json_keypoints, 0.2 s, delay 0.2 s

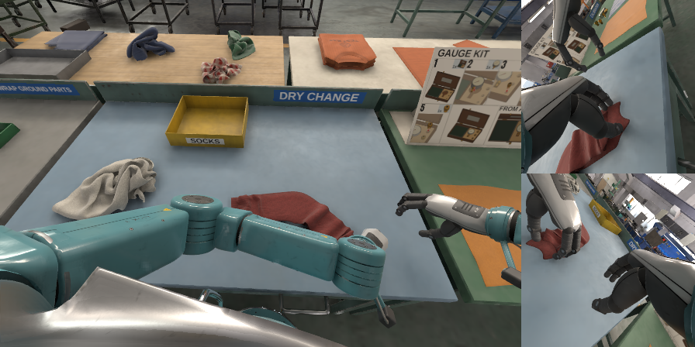R 432 -277 915, 13 16 -98, 58 79 21, 50, tips 15 14 125, 21 79 125, 4 80 125. L 339 -162 867, 10 5 -99, -80 59 -5, 40, tips 15 -19 124, 21 -74 125, 4 -74 126. Base. Head 15 53. Camera 126 20 1395, 58 16 -80, 26 -97 0
{"right": {"points": [416.6, -296.8, 1032.9, 411.7, -305.1, 908.2, 452.4, -249.8, 922.7], "thumb": [15.0, 14.3, 124.6], "index": [20.9, 79.3, 125.4], "middle": [3.9, 79.7, 125.4]}, "left": {"points": [326.6, -168.7, 985.8, 314.8, -144.4, 865.1, 363.3, -180.2, 868.2], "thumb": [15.0, -18.7, 124.4], "index": [21.0, -74.3, 125.4], "middle": [3.9, -74.0, 125.6]}, "base": [0.0, 0.0, 0.000], "head": [0.265, 0.922]}

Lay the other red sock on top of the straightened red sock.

{"right": {"points": [417.1, -297.0, 1032.4, 412.1, -305.3, 907.7, 452.9, -250.0, 922.2], "thumb": [14.9, 13.8, 124.3], "index": [20.9, 79.2, 125.4]}, "left": {"points": [327.5, -167.4, 982.0, 319.3, -145.8, 861.5, 360.6, -176.2, 864.1], "thumb": [14.7, -23.9, 124.3], "index": [21.0, -69.3, 125.4], "middle": [3.9, -68.0, 125.6]}, "base": [-0.1, 0.2, 0.000], "head": [0.263, 0.923]}
